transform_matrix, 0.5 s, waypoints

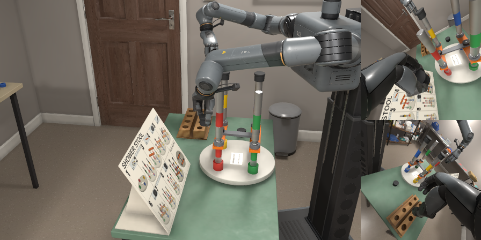R 402 -402 337, 1 0 -100, 0 100 0, 49, tips 16 14 123, 27 79 124, 6 80 125, -13 40 66. L 555 172 315, 0 1 -100, -3 100 1, 30, tips 17 -24 123, 26 -70 125, 6 -71 124, -14 -43 56. Base. Camera 800 1314 916, -12 -88 -46, -99 15 -3
right matrix: -1.000 -0.002 0.007 0.402 -0.002 1.000 -0.002 -0.402 -0.007 -0.002 -1.000 0.337; gripper: 0.049; thumb: 0.016 0.014 0.123; index: 0.027 0.079 0.124; middle: 0.006 0.080 0.125; ring: -0.013 0.040 0.066
left matrix: -1.000 -0.029 0.000 0.555 -0.029 1.000 0.005 0.172 0.000 0.005 -1.000 0.315; gripper: 0.030; thumb: 0.017 -0.024 0.123; index: 0.026 -0.070 0.125; middle: 0.006 -0.071 0.124; ring: -0.014 -0.043 0.056
base: 0.000 0.000 0.000

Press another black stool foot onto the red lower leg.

right thumb: 0.016 0.013 0.123; index: 0.027 0.080 0.124
left matrix: -1.000 -0.028 -0.003 0.517 -0.028 1.000 0.004 0.121 0.003 0.004 -1.000 0.424; gripper: 0.015; thumb: 0.020 -0.054 0.113; index: 0.025 -0.053 0.120; middle: 0.006 -0.056 0.119; ring: -0.013 -0.043 0.056
